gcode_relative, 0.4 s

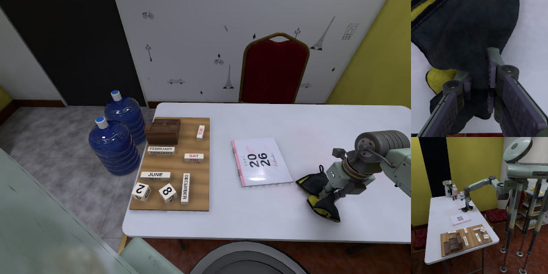R 654 -140 748, 0 -1 -100, 52 -85 1, 13. Base. Head 33 49. Camera 221 43 1326, 55 36 -75, 55 -84 0

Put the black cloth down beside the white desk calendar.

G91 G1 X0.0 Y0.0 Z0.0 A0.1 B0.1 C-0.1 S57.6
